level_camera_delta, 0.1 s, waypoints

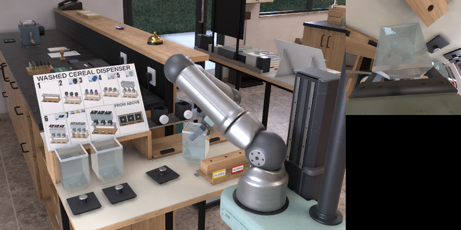R 98 671 1448, -62 76 17, -28 -1 -96, 100. Base. Camera 809, 0 38 93, 100 0 0

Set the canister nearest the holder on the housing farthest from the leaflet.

R506458517500501499490 B500500500
